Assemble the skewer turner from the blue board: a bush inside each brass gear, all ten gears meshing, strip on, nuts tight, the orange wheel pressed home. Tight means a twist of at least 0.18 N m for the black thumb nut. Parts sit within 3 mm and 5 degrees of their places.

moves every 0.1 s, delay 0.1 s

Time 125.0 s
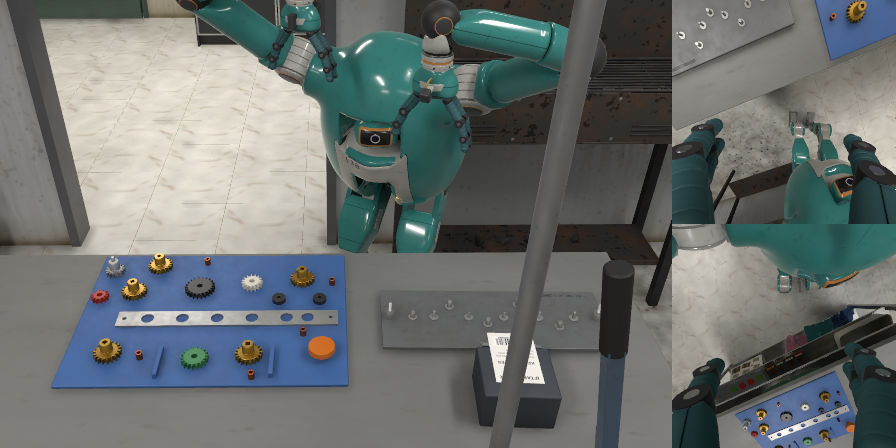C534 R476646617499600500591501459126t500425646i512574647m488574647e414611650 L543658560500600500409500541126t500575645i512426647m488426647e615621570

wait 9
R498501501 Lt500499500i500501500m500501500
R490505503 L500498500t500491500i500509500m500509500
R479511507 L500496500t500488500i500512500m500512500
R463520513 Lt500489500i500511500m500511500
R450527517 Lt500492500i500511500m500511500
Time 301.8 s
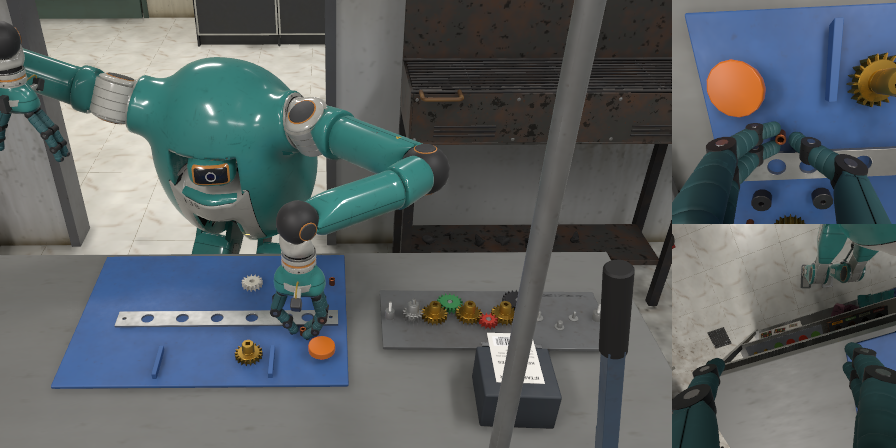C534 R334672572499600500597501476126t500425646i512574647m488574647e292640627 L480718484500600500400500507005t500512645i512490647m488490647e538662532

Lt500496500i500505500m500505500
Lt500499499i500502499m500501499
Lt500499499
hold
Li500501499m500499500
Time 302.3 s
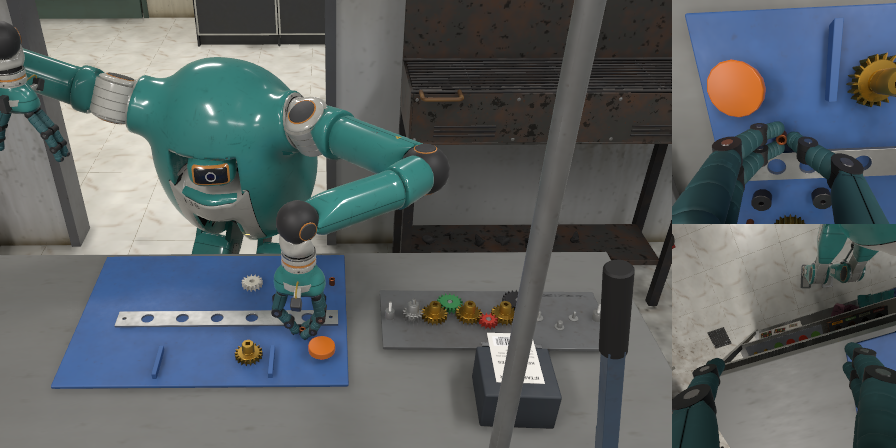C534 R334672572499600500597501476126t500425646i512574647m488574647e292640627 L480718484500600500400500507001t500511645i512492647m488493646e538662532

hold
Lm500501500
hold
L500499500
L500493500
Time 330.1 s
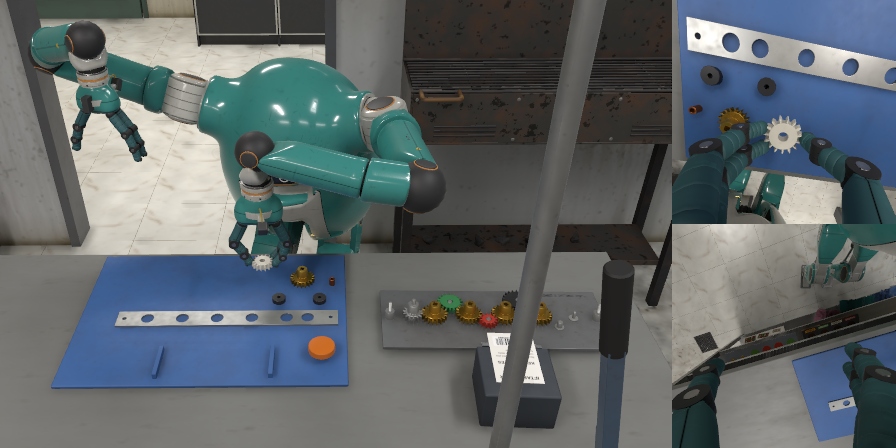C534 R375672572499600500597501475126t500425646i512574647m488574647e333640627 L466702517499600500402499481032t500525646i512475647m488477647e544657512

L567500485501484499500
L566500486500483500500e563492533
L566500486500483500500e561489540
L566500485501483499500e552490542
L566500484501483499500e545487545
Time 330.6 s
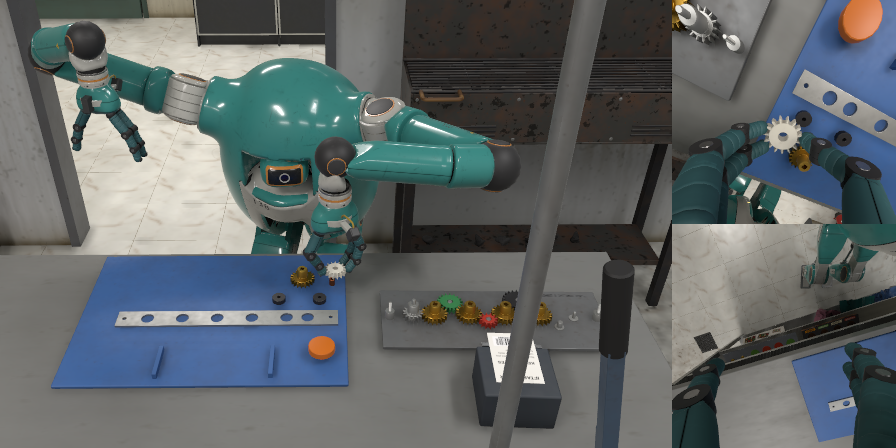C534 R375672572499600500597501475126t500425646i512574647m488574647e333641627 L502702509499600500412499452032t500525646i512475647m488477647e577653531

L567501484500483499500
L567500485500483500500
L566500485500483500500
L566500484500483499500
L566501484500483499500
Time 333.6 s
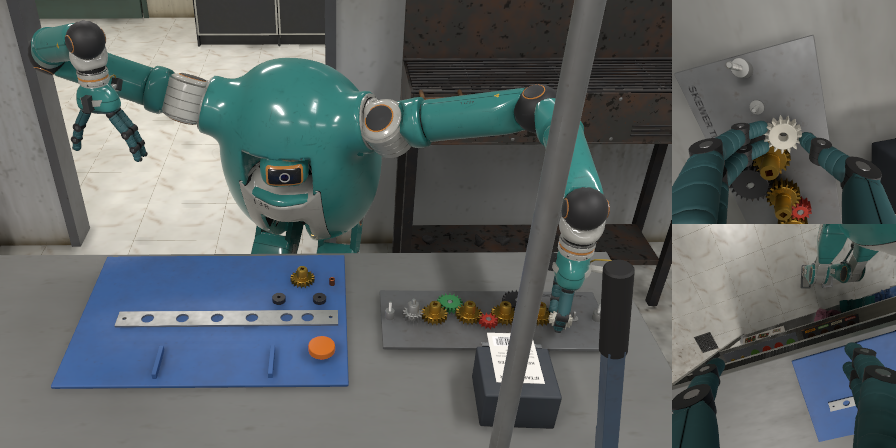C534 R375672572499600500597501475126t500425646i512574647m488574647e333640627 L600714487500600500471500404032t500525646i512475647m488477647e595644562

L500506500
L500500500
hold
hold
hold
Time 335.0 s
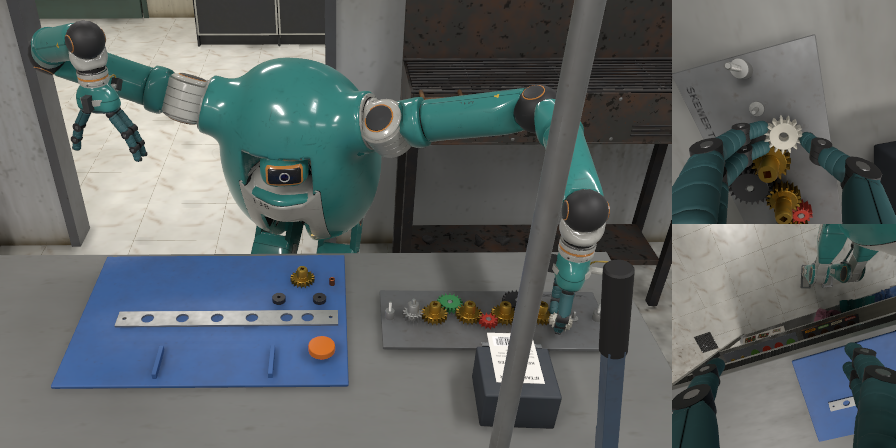C534 R375672573499600500597501475126t500425646i512574647m488574647e333640627 L600714488500600500471500404032t500526646i512475647m488478646e595645562

hold
hold
L500501500
hold
hold
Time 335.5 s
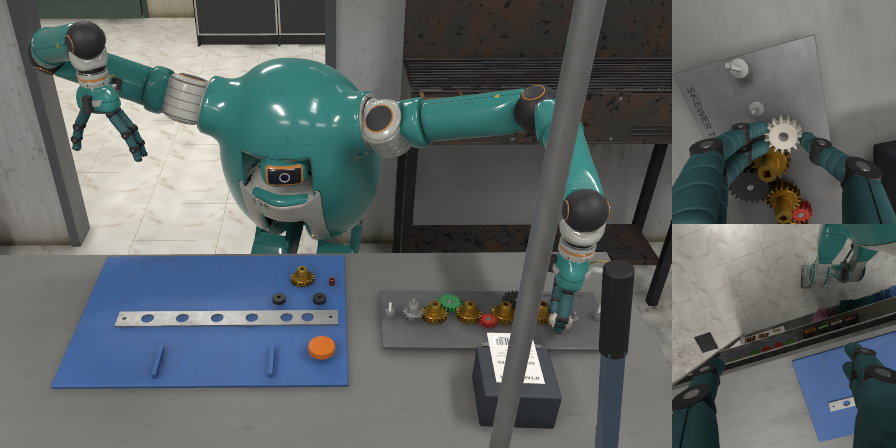C534 R375672572499600500597501475126t500425646i512574647m488574647e333640627 L600714487500600500471500404032t500525646i512475647m488477646e595645562

L499496500
L499492500
L500493500
hold
hold
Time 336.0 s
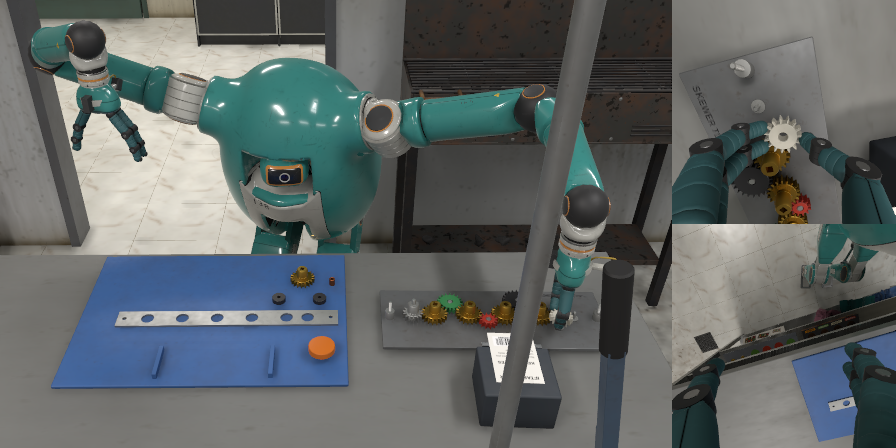C534 R375672572499600500597501475126t500425646i512574647m488574647e333640627 L600712487500600500471500404032t500525645i512475647m488476647e595644562

hold
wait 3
L502500500500499504500
L504502500500498510500
L504504500500498511500
L502504499
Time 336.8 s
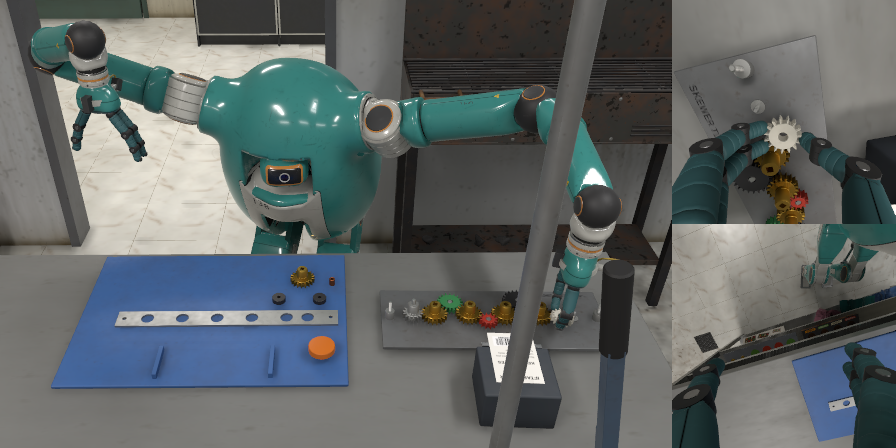C534 R375672572499600500597501475126t500425646i512574647m488574647e333640627 L601712488489599500473497404032t500525645i512475647m488476647e595645561

L500503499
L498502500
L497502501500500497500
L497503500500500492500m500505498
L498504500500500491500
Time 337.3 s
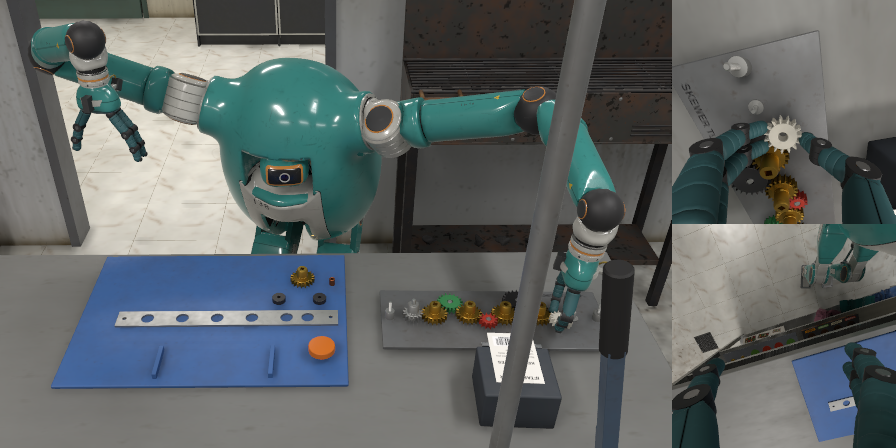C534 R375672572499600500597501475126t500425646i512574647m488574647e333640627 L600714487493600500473498404032t500525645i512475647m488476647e595645561

L498505500500500494500
L499506500500500496500
L500500500500500500500
hold
hold
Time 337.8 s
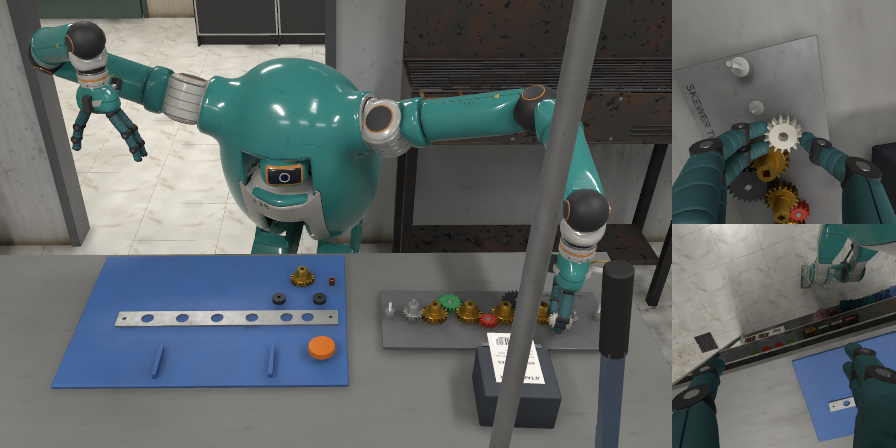C534 R375672572499600500597501475126t500425646i512574647m488574647e333640627 L600714487499600500473500404032t500525645i512475647m488476646e595645562

hold
hold
hold
hold
L500500500500500498500
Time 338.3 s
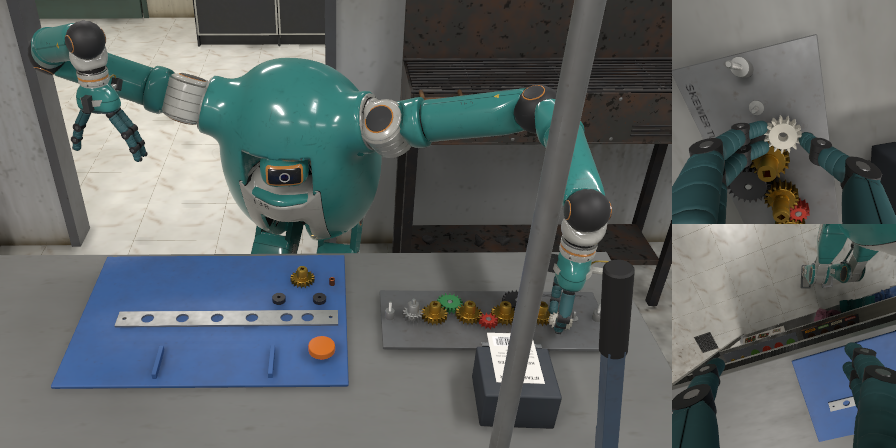C534 R375672572499600500597501475126t500425646i512574647m488574647e333640627 L600714487498600500473500404032t500525645i512475647m488477646e595644562

L499500500499500496500
L500502500
L500504500500500499500i500509497m500504500
L500506500
L500508500
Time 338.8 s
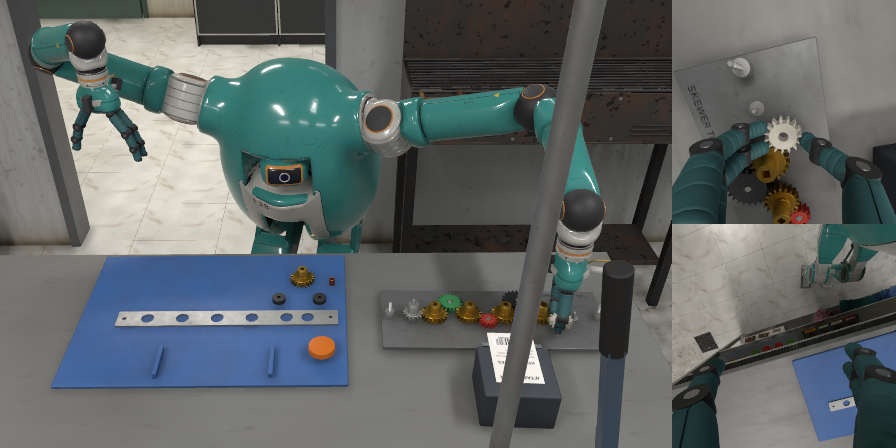C534 R375672573499600500597501475126t500425646i512574647m488574647e333640627 L600714487502600500473500404032t500525645i512475647m488477645e595644562

L500500500
hold
hold
hold
hold
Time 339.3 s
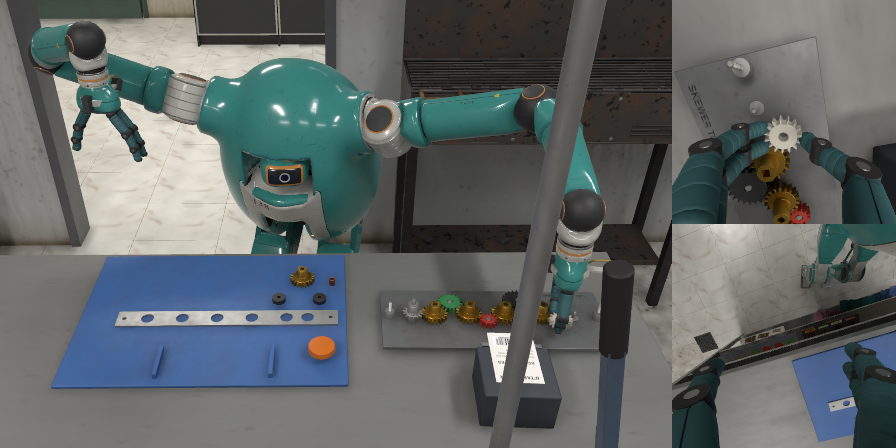C534 R375672572499600500597501475126t500425646i512574647m488574647e333640627 L600714487502600500473500404032t500525645i512475646m488477646e595644562

hold
L500496500
L500492500
L500493500
hold
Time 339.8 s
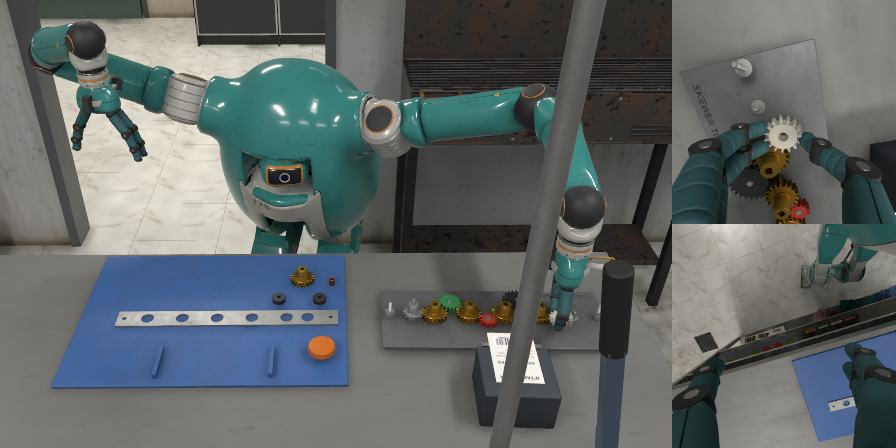C534 R375672572499600500597501475126t500425646i512574647m488574647e333640627 L600712488502600500473500404032t500525645i512475646m488476646e595644562

hold
hold
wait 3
L501500498503494501500
L503501495510483503500
L502503494511482504500
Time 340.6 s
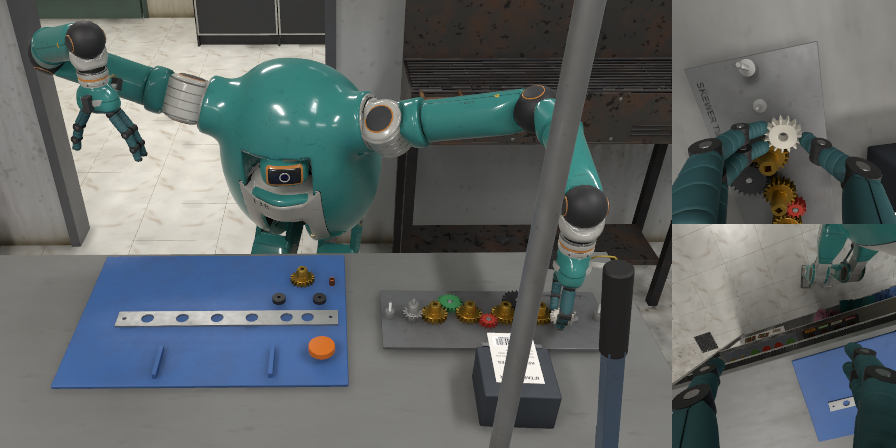C534 R375672573499600500597501475126t500425646i512574647m488574647e333640627 L600712487500600506484506401032t500525645i512475646m488476646e595647558

L500504497506490502500
L500503500
L500501503500500500500
L499502503497501499500
L499504503492500498500
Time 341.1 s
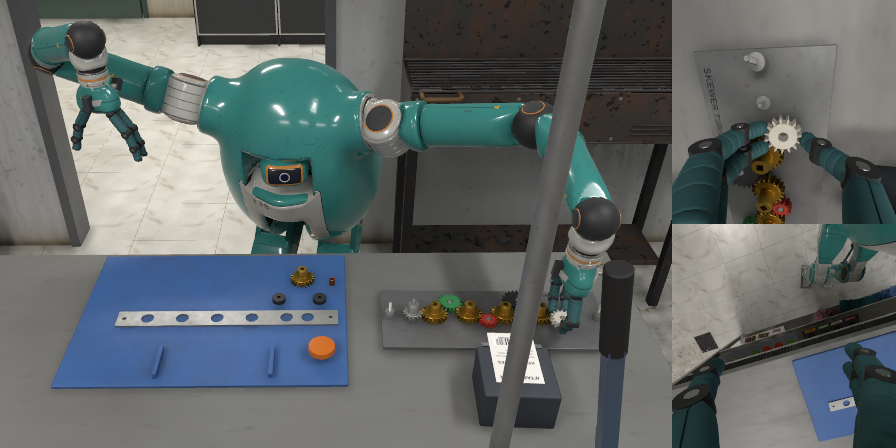C534 R375672572499600500597501475126t500425646i512574647m488574647e333640627 L600713487497599510492510401032t500525645i512475646m488476646e594649556

L499505503491500498500
L499505502494500498500
L500500499503500501500
hold
hold
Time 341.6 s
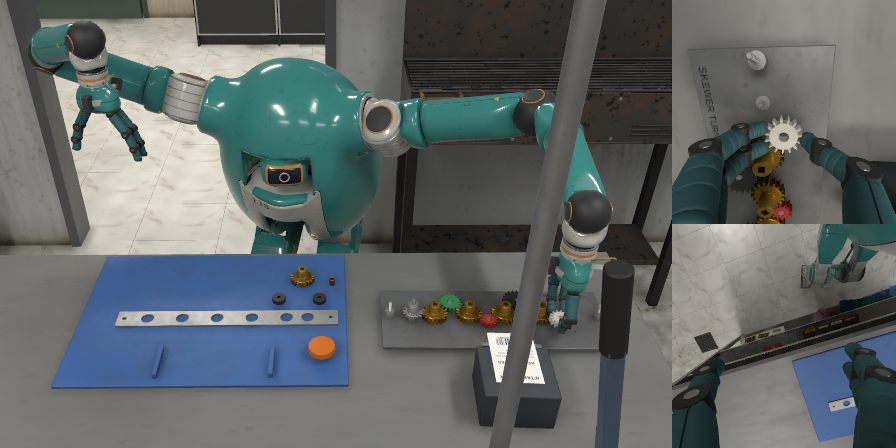C534 R375672572499600500597501475126t500425646i512574647m488574647e333640627 L600713487498600505492505400032t500525645i512475646m488477646e595647559

hold
hold
hold
L501501500497500499500
L500501502491500497500
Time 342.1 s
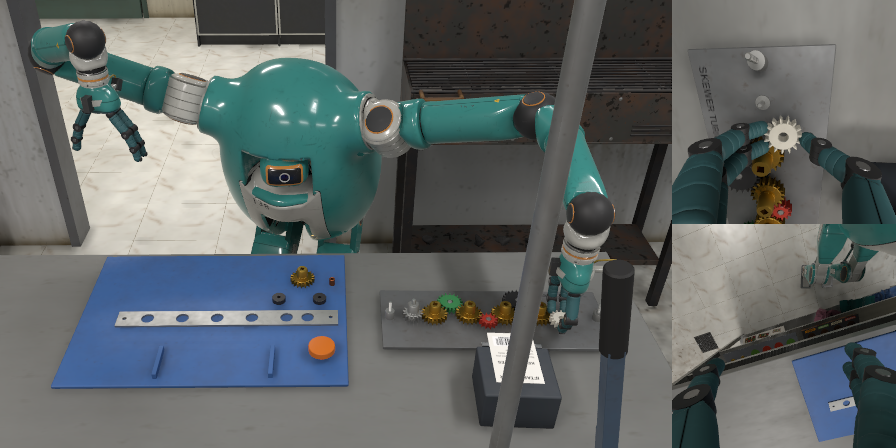C534 R375672572499600500597501475126t500425646i512574647m488574647e333640627 L600713487499600504492503400032t500525645i512475646m488477646e595646559

L499502503489500496500
L499505501493500498500
L500508499
L500501499
hold
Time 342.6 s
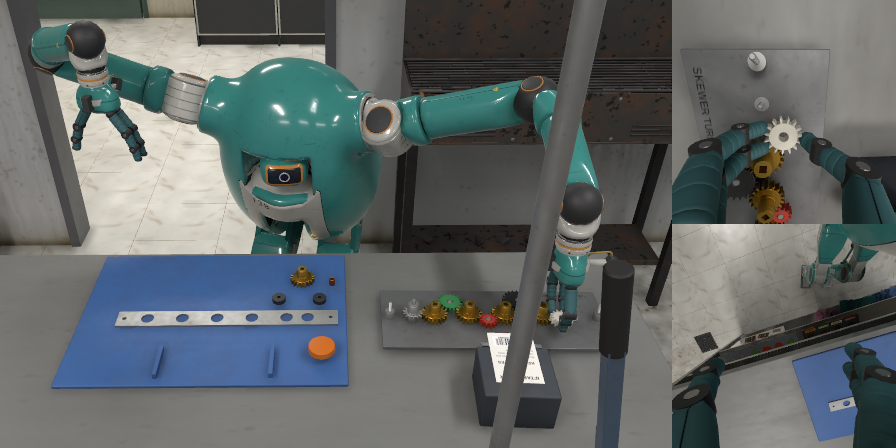C534 R375672573499600500597501475126t500425646i512574647m488574647e333640627 L600713487502600494492494400032t500525645i512475646m488477646e596641565

hold
hold
hold
hold
hold
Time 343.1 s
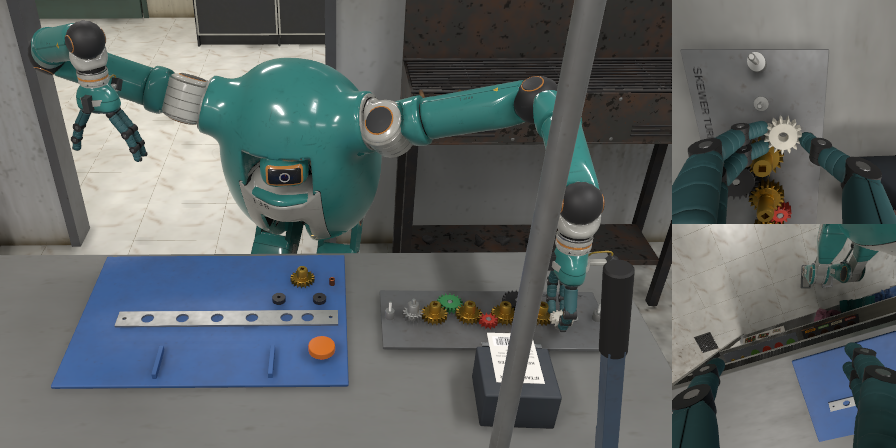C534 R375672572499600500597501475126t500425646i512574647m488574647e333640627 L600713487502600493492493400032t500525645i512475646m488477646e596641565

L499498500
L499494500
L500495500
hold
hold
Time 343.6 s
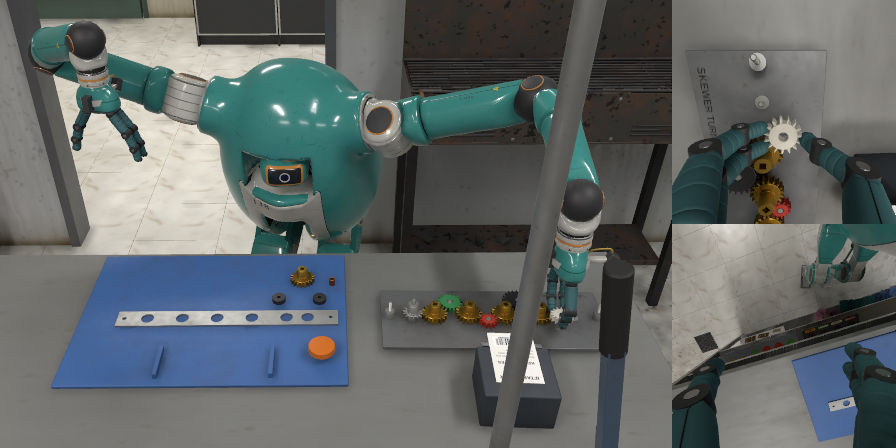C534 R375672572499600500597501475126t500425646i512574647m488574647e333640627 L600711487502600493492493401032t500525645i512475646m488476646e596641566

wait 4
L501500499503505503500
L503502497508515507500
L504504496509519509500
L503505498506513506500
L501504500
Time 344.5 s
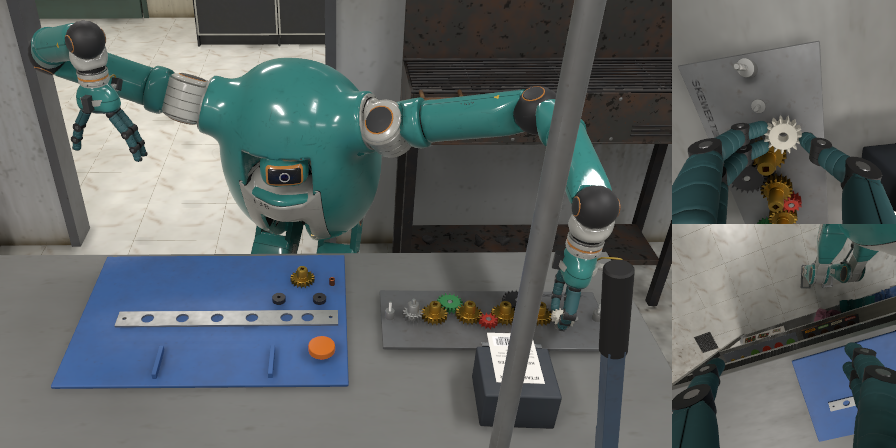C534 R375672572499600500597501475126t500425646i512574647m488574647e333640627 L601712487492600503473501404032t500525645i512475646m488476646e595647558

L499502502
L498502502499500499500
L498503502496500495500
L498505502494499492500
L499504501495499494500
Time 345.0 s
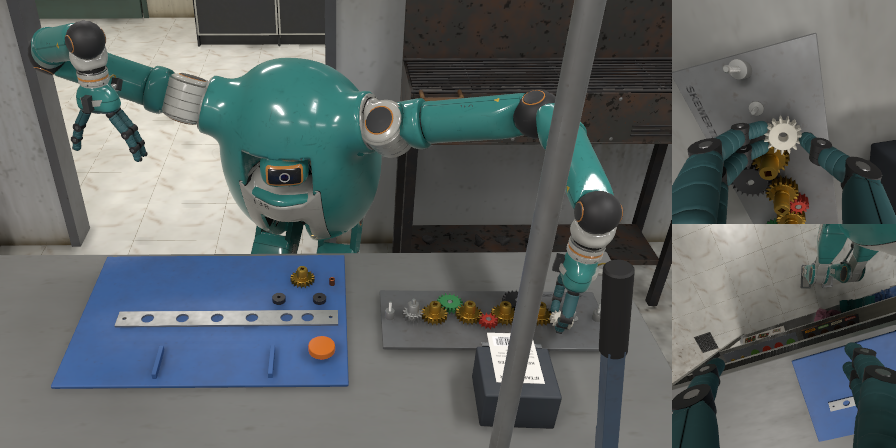C534 R375672572499600500597501475126t500425646i512574647m488574647e333640627 L600714487496600501472500404032t500525645i512475646m488477646e595644562

L500505500497500497500
L500507500
L500500500500500500500
hold
hold
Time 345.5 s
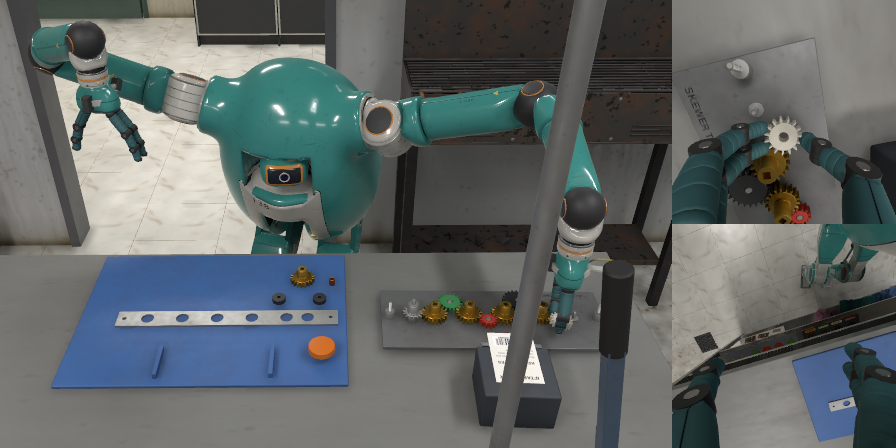C534 R375672572499600500597501475126t500425646i512574647m488574647e333640627 L600714487501600497472498404032t500525645i512475646m488477646e595643563

hold
hold
hold
L500501500499500499500
L500501500499500498500
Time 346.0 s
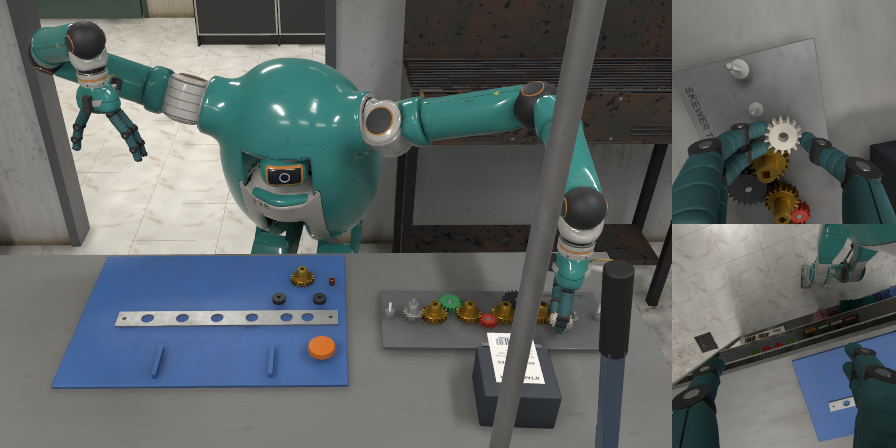C534 R375672572499600500597501475126t500425646i512574647m488574647e333640627 L600714487501600497472497404032t500525645i512475646m488477646e595643563

L500502500499500498500
L500505500499500499500
L501507500
L500500500
hold
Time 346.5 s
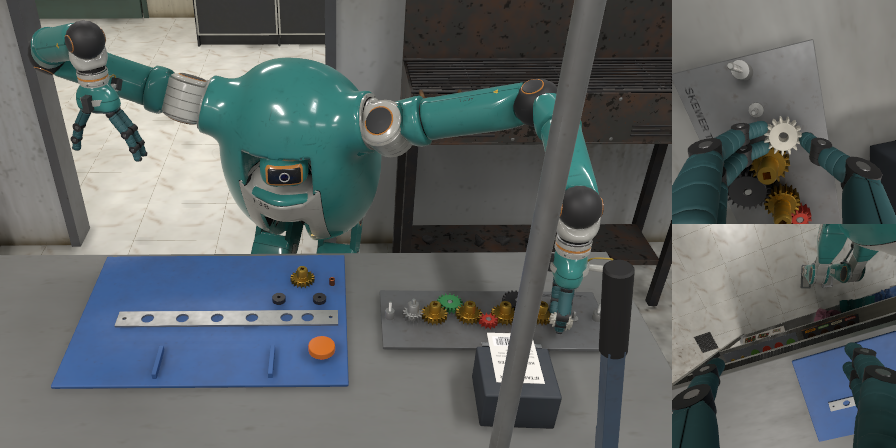C534 R375672573499600500597501475126t500425646i512574647m488574647e333640627 L600714487503600496472497404032t500525645i512475646m488478645e595642564

hold
hold
hold
hold
L500496500
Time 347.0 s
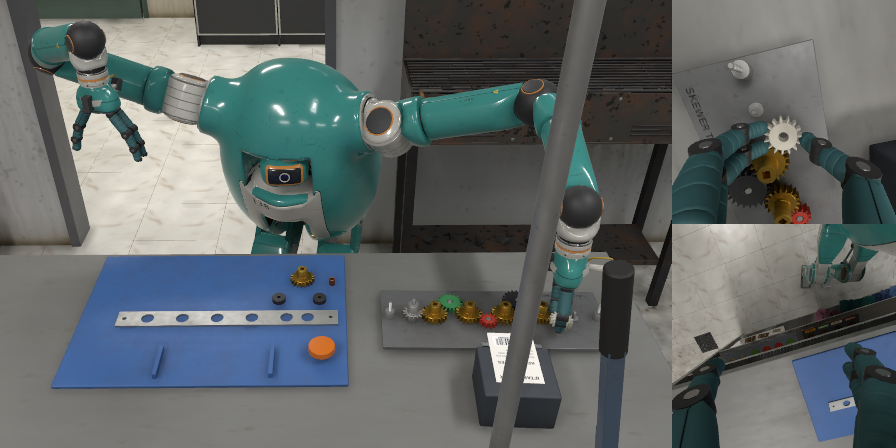C534 R375672572499600500597501475126t500425646i512574647m488574647e333640627 L600714487503600496472497404032t500525645i512475646m488477646e595642564

L500492500
hold
L500497500
hold
hold
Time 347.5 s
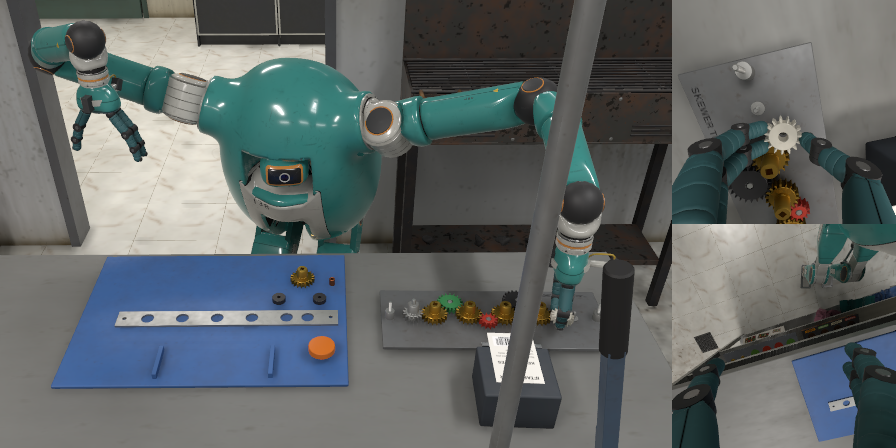C534 R375672572499600500597501475126t500425646i512574647m488574647e333640627 L600711487503600495472496404032t500525645i512475646m488476646e595642564

L500500500
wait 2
L501501500501495504500
L502502499503488511500
L503503499503487513500
L502504499
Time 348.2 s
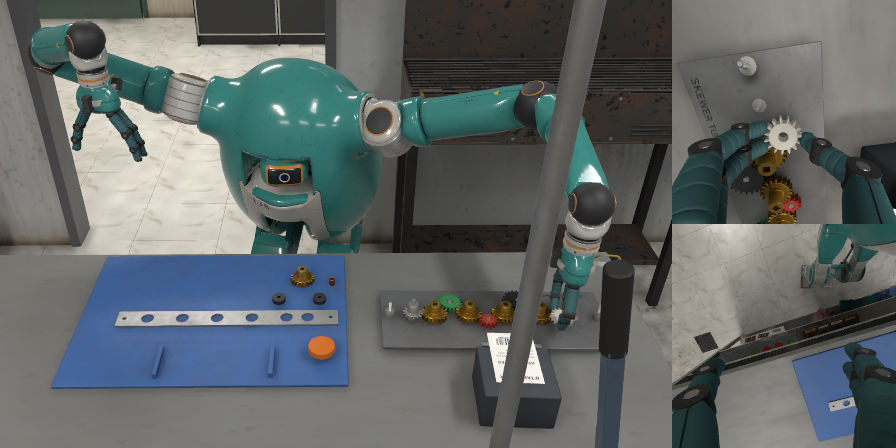C534 R375672572499600500597501475126t500425646i512574647m488574647e333640627 L600712487491600498485497401032t500525645i512475646m488476646e595644562

L500503500
L497502501500499500500
L496502500500499497500
L497504500500500492500
L498506500499500491500
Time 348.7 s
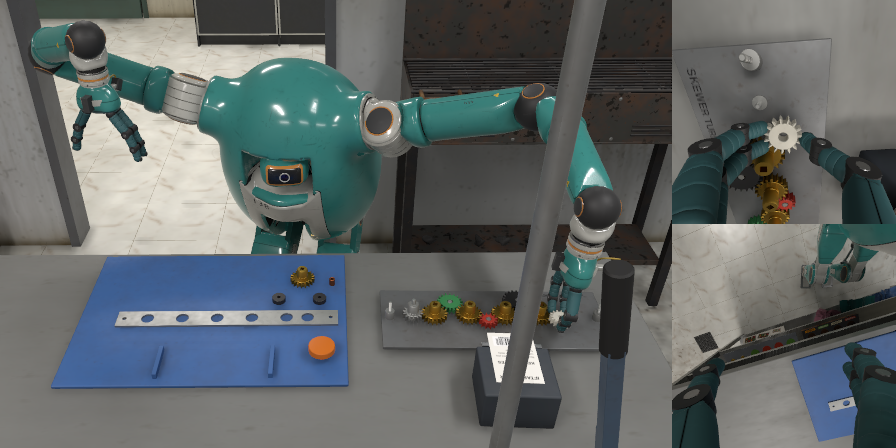C534 R375672572499600500597501475126t500425646i512574647m488574647e333640627 L600713487495600498487497401032t500525645i512475646m488477646e595643562

L500500500500500501500
hold
hold
hold
hold
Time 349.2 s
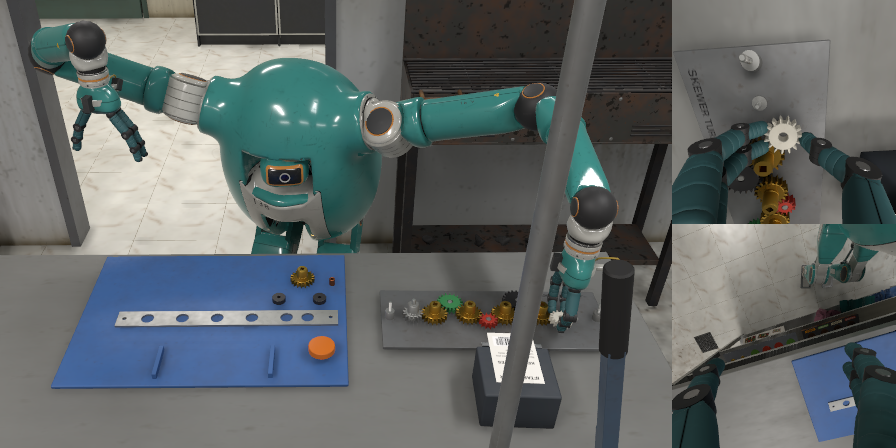C534 R375672572499600500597501475126t500425646i512574647m488574647e333640627 L600713487494600498487497401032t500525645i512475646m488477646e595643562

hold
hold
L499501500500500494500
L498501500499500488500
L498502500499500490500
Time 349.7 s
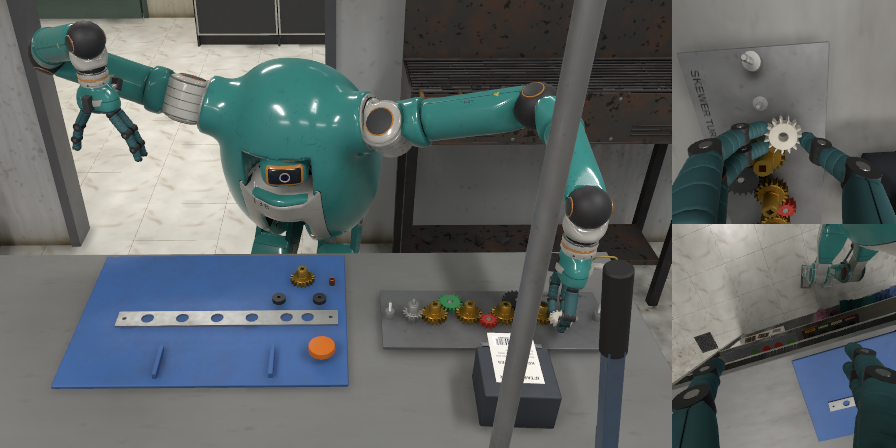C534 R375672572499600500597501475126t500425646i512574647m488574647e333640627 L600713487502600498487498401032t500525645i512475646m488477646e595643563

L499505500
L500508499
L500500500
L500500500
hold
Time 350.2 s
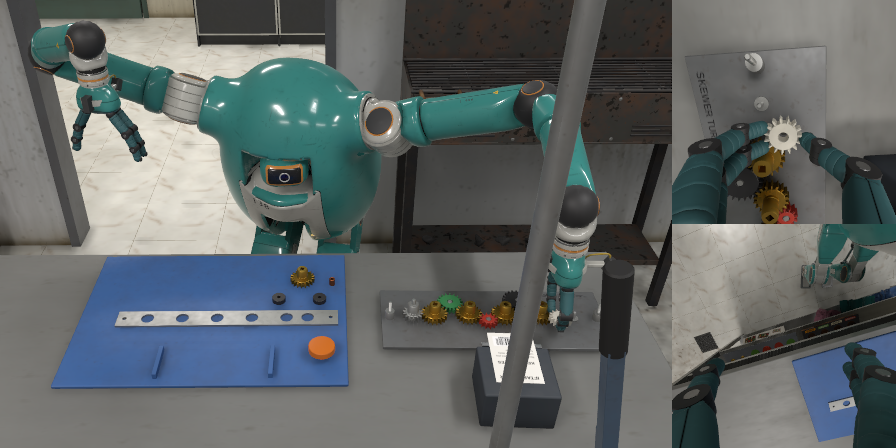C534 R375672572499600500597501475126t500425646i512574647m488574647e333640627 L600713487506600498487498401032t500525645i512475646m488477646e595643563

hold
hold
hold
L499498499
L499495500
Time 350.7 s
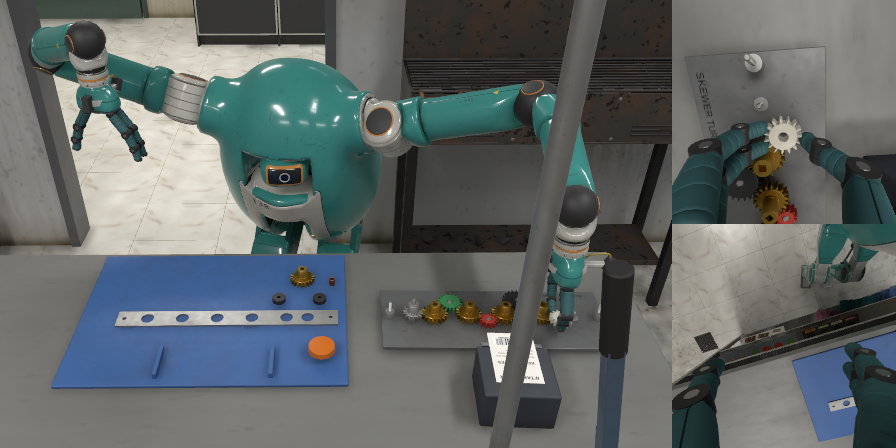C534 R375672572499600500597501475126t500425646i512574647m488574647e333640627 L599712487506600498487498401032t500525645i512475646m488477646e595643563

L500495500
hold
hold
hold
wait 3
L501501499504506502500
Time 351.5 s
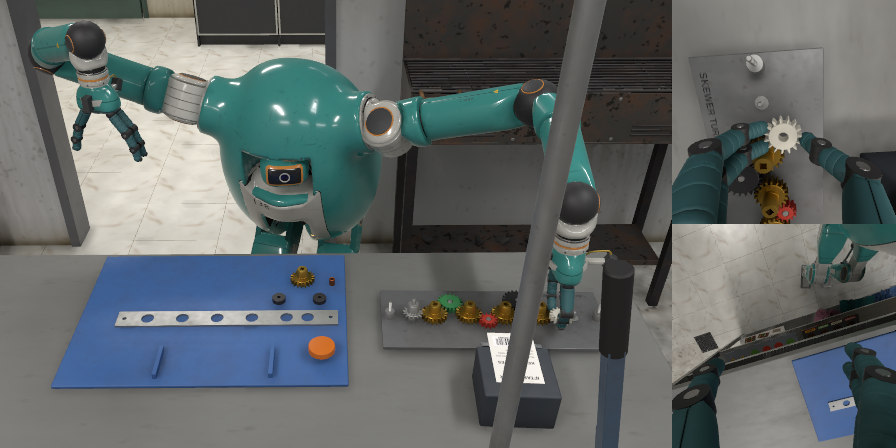C534 R375672572499600500597501475126t500425646i512574647m488574647e333640627 L599711487506600497487498401032t500525645i512475646m488476646e595642563

L503502496511517506500
L503504496513519507500
L501505497
L500504501
L499502504
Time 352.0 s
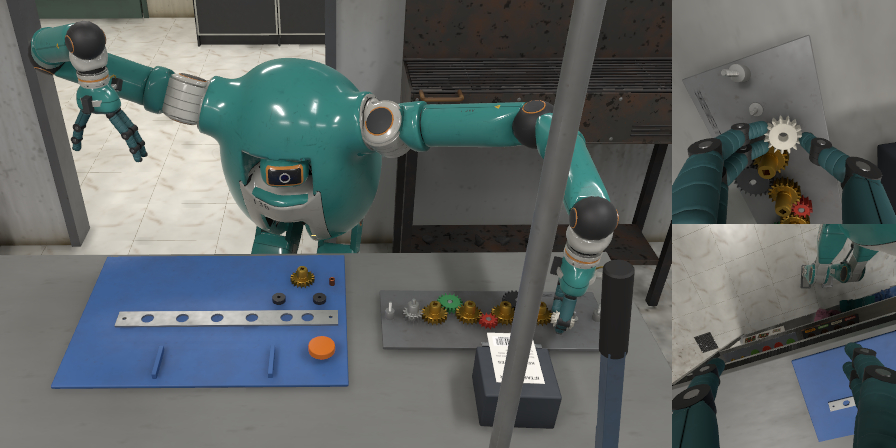C534 R375672572499600500597501475126t500425646i512574647m488574647e333640627 L600713487499599510467509406032t500525645i512475646m488476646e594649555

L499502504497500499500
L499504502493501498500
L500505502491500497500
L500504502493500498500
L500505501
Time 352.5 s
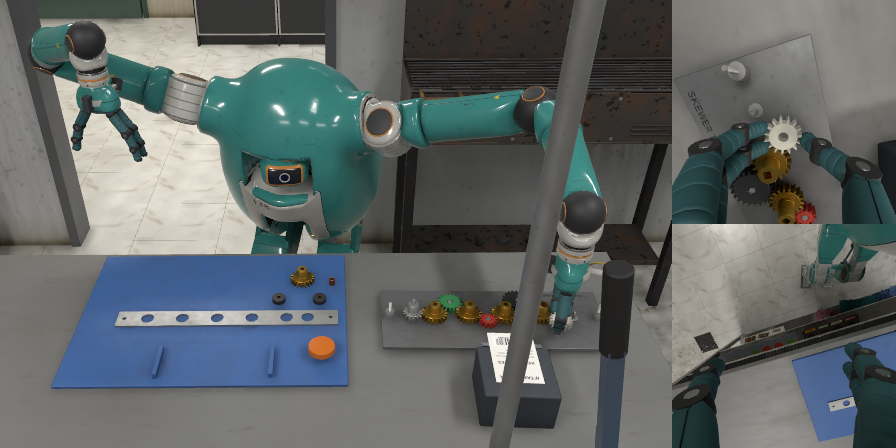C534 R375672573499600500597501475126t500425646i512574647m488574647e333640627 L600714488503600499467500406032t500525645i512475646m488477646e595644562

L500500499t500489496i500508498m500503500
L500500500
hold
hold
hold
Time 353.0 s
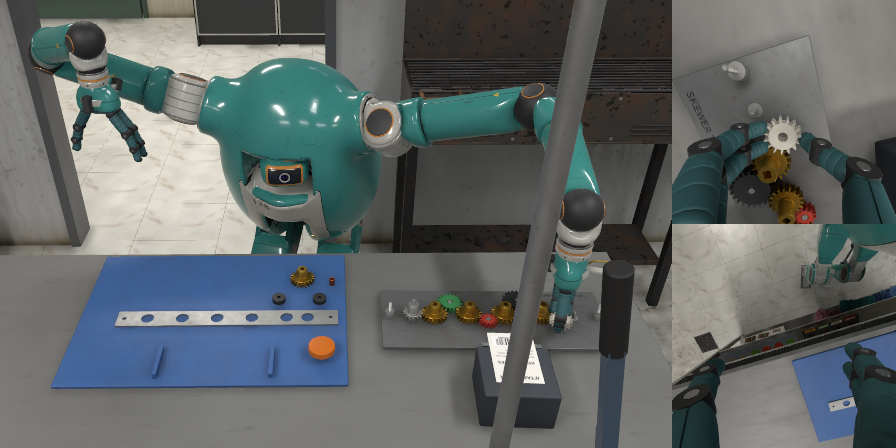C534 R375672572499600500597501475126t500425646i512574647m488574647e333640627 L600714487503600499467500406032t500525645i512474646m488476647e595643562

hold
hold
L500501501498500499500
L500501501497500499500
L500503501
L500506501
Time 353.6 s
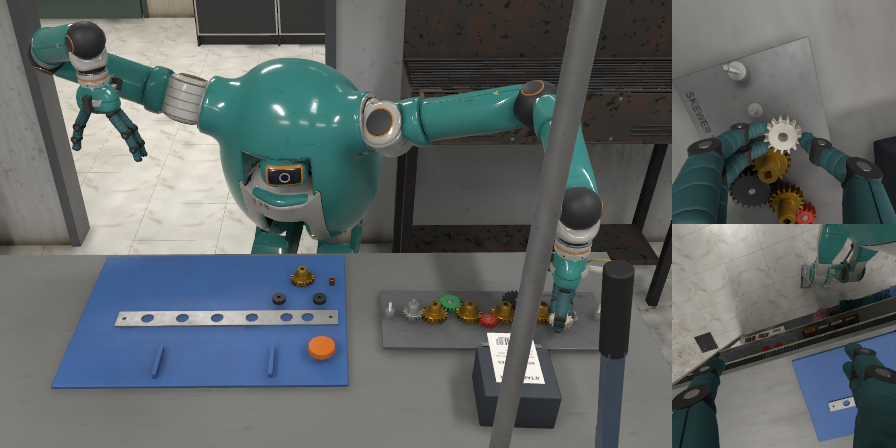C534 R375672572499600500597501475126t500425646i512574647m488574647e333640627 L600714487504600497467498406032t500525645i512474646m488476646e595642563

L500508500
L500500500
hold
hold
hold
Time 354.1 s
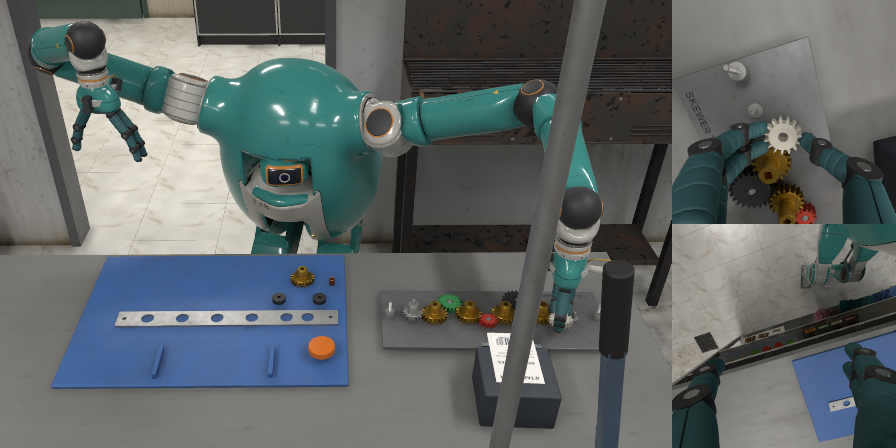C534 R375672572499600500597501475126t500425646i512574647m488574647e333640627 L600714487503600497467498406032t500525645i512475646m488476647e595642563

hold
hold
L500495501
L499491501
L500493501
L500497500t500491498i500509498m500505499
